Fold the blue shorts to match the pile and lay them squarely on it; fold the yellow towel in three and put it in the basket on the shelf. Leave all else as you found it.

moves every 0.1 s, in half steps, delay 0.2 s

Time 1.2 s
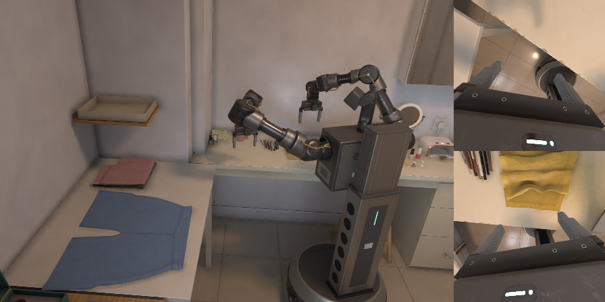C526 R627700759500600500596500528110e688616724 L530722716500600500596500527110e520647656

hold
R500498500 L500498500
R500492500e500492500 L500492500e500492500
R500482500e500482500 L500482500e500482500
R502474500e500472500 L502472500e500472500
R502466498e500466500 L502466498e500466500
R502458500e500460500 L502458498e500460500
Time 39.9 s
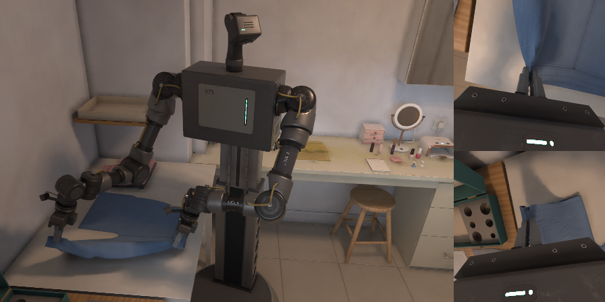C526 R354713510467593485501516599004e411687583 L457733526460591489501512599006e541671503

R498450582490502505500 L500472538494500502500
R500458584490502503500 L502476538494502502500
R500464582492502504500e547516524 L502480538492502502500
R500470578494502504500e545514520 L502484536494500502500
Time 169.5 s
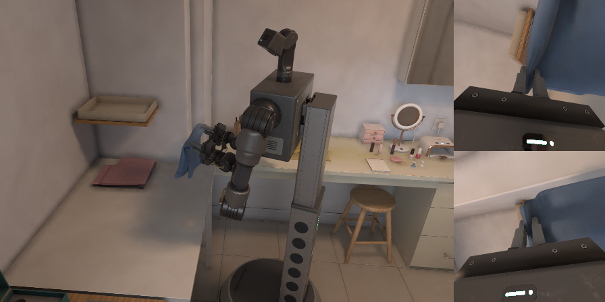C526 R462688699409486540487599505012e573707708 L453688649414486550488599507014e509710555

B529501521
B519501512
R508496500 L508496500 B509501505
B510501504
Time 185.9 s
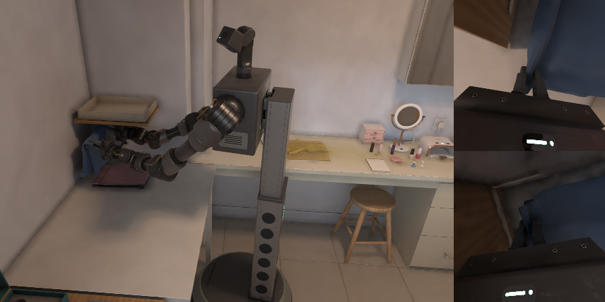C526 R337693709405486527487599504012e462683699 L336693658409486538487599505014e439686586

hold
R504510498500500498500 L504510500
R508524498 L506524498498498498500
R510534498498500496500 L510532498498498496500
R512532501498500496500 L512534499498500494500
R514532499498500494500 L514534499498500494500
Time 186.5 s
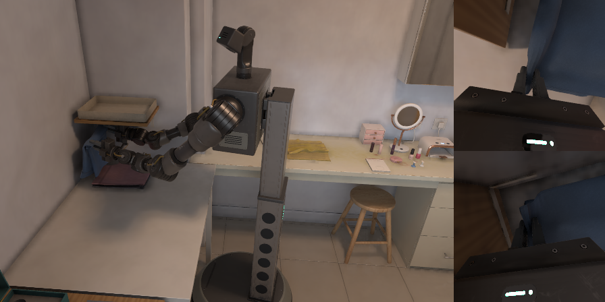C526 R338696709404487526488599504012e463683698 L337696658408487538488599505014e440686587

R516532499498500494500 L516534499496500494500
R518530499498500494500 L518530499496500494500
R520528501498500494500 L520528499498500494500
R524526499498500492500e523516519 L524524497498500494500
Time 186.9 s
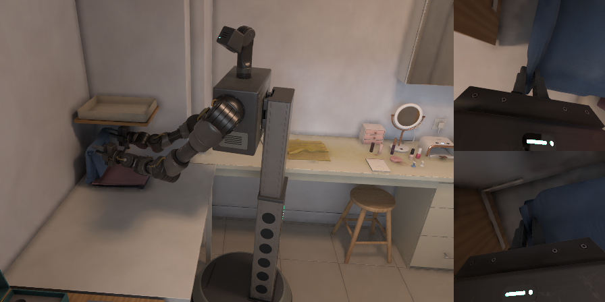C526 R341703708404492527492600502012e466686698 L339703658408492538493600503014e442688587

R528524499496500492500e527518525 L528522497496500492500
R530520497497500490500 L532520498494500492500
R534520498497500490500 L534522498497500490500e509514472
R536518498498500490500 L536518498497500490500e511514475
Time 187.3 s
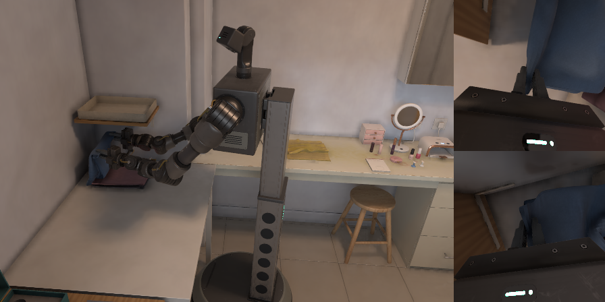C526 R346708708404498527498600500012e471690703 L344708658408498538498600501014e446692583

R538520498498500490500 L536518496497500490500
R538518498497500490500 L538518498496500492500
R538518498496500492500 L538518498496500492500
R536520498498500492500 L538520498496500492500
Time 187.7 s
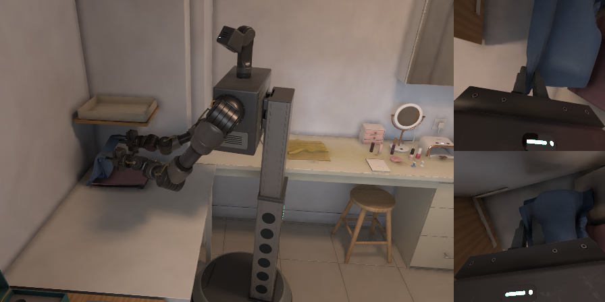C526 R353712708404506527505600499012e479694708 L352712657408506538505600498014e448695579

R534520498498500492500 L534520498496500492500
R532520498498500492500 L532522496496500492500
R534522500498500492500 L532520498496500494500
R532520500498500494500 L532520498496500494500
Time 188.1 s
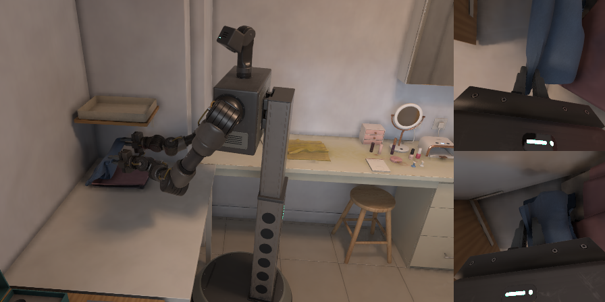C526 R360716707404512526512599497012e486698710 L359716657408512538511599495014e452698576

R532520498496500494500 L532520498498500494500
R530518497496500494500e521508513 L530520497498500494500
R528518497498500494500 L528520497498500494500
R526518499498500494500 L526516497498500496500
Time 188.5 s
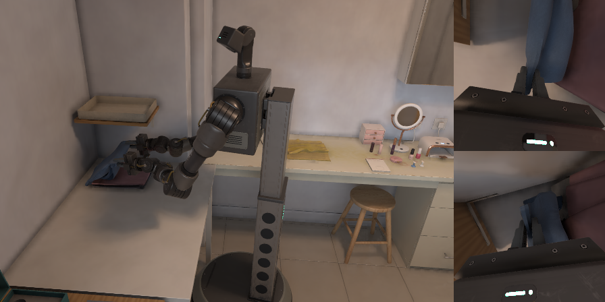C526 R367720707405517526516599495012e491700712 L366721656409517538516599494014e456700574

R524516497 L524516497498500496500
R516510499 L516510499
R506502500500500498500
R500500500
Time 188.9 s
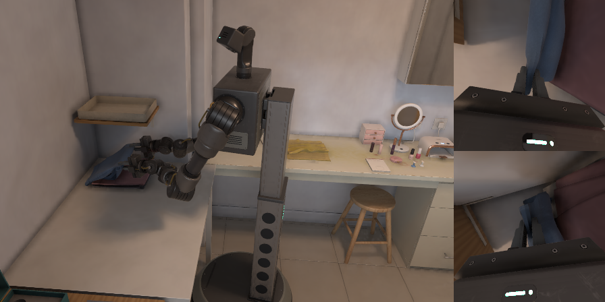C526 R372724707406520526520598494012e495701714 L371724656410521538519598492014e459702573

hold
hold
hold
hold
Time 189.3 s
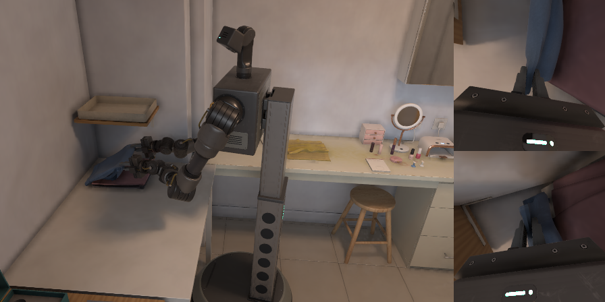C526 R372724706406521526521598494012e495701714 L371724656410521538519598492014e459702573

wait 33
R508504500 L508504498498498498500
R514510499500500498500 L516510497
R522514499 L522514499498500498500
R524516499498500498500 L524516497498500498500
R526518497498500496500 L524516497498500496500
